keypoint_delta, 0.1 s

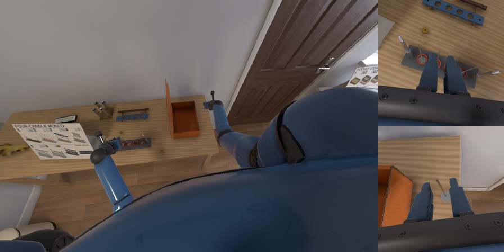R 147 834 692, -21 71 67, 95 0 30, 30. L -450 725 314, -21 71 67, 96 0 30, 16. Base. Camera 1739, 0 87 49, 100 0 0

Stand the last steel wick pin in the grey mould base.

R499502501500501501500501501 L500500500 B500500500
